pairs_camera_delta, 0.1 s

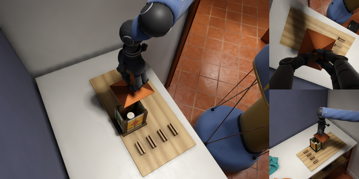R -13 -29 852, -2 53 85, 76 55 -33, 8, tips 0 -16 176, 15 16 178, -15 13 177. Base. Camera 960, 5 -52 -85

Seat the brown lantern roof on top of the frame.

position x=+1 y=+44 z=-23 rotation rx=-0.6 ry=+0.4 rz=+0.1 grip=-8 thumb thumb_x=+0 thumb_y=+17 thumb_z=-7 index index_x=+0 index_y=-14 index_z=-6 middle middle_x=+0 middle_y=-10 middle_z=-4 | base forward=+0 left=+0 turn_left=+0.0
